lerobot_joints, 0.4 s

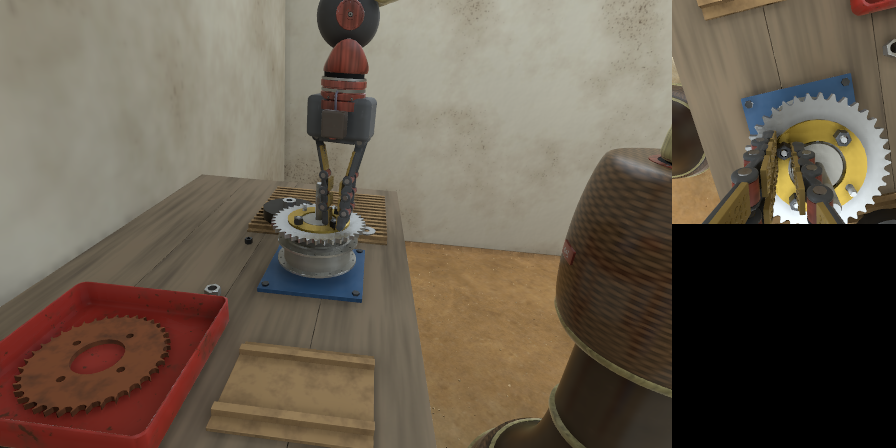R joints -19 26 33 81 0 39 -72, 610 198 127, 0 0 -100, 100 0 0, 13. Torso joints 290. Camera 465 744 356, 23 -89 -40, -96 -28 6
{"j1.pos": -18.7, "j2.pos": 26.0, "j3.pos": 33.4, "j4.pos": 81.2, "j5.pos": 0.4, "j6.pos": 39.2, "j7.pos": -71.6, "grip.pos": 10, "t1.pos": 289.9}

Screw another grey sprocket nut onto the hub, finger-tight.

{"j1.pos": -18.7, "j2.pos": 25.8, "j3.pos": 33.3, "j4.pos": 81.4, "j5.pos": 0.4, "j6.pos": 39.4, "j7.pos": -15.3, "grip.pos": 0, "t1.pos": 289.9}
